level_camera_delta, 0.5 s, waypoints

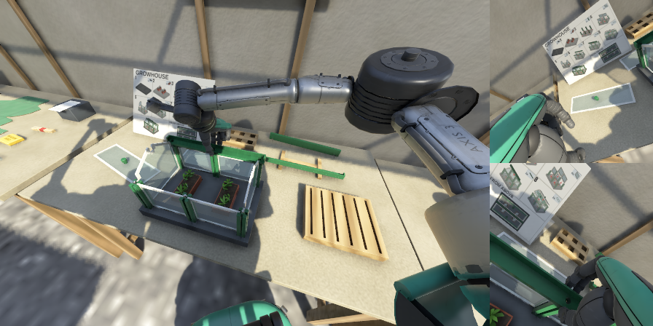R -88 333 408, 1 100 0, 27 0 96, 20, tips 15 28 124, 24 62 126, 6 63 125, -10 43 56, -22 41 51. L -541 177 254, 0 100 0, -10 0 -99, 19, tips 15 -23 124, 15 -70 125, 7 -44 74, -10 -40 66, -21 -39 59. Base. Head -14 37. Camera 495, 2 69 72, 100 -3 0

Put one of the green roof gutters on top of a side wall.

R501506503500500502486t501512497i499493498m500495498r500500500l500500500 L500501499500500500499t500500499i500500500m500501499r500500500l501501500 B500500500
